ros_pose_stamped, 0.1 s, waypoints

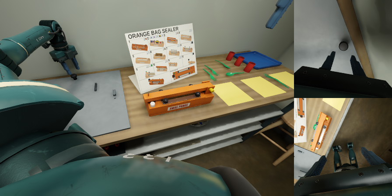R 411 -65 384, 0 0 -100, 0 -100 0, 110. L 321 717 80, -1 -1 -100, 98 22 -1, 48. Base. Head 34 46. Camera 96 46 428, 57 39 -72, 57 -82 0
right_pose: {position: {x: 0.4114, y: -0.0652, z: 0.3844}, orientation: {x: -1.000, y: 0.000, z: 0.000, w: 0.000}}
right_gripper: {position: 0.1100}
left_pose: {position: {x: 0.3212, y: 0.7171, z: 0.0796}, orientation: {x: -0.626, y: -0.780, z: 0.005, w: 0.000}}
left_gripper: {position: 0.0481}
base: {forward: 0.0000, left: 0.0000, turn_left: 0.000}
head: {pan: 0.601, tilt: 0.800}

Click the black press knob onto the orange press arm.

right_pose: {position: {x: 0.4115, y: -0.0653, z: 0.3843}, orientation: {x: -1.000, y: 0.000, z: 0.000, w: 0.000}}
left_pose: {position: {x: 0.3162, y: 0.7354, z: 0.0778}, orientation: {x: -0.619, y: -0.785, z: 0.002, w: 0.004}}
base: {forward: 0.0001, left: 0.0001, turn_left: 0.000}
head: {pan: 0.593, tilt: 0.794}
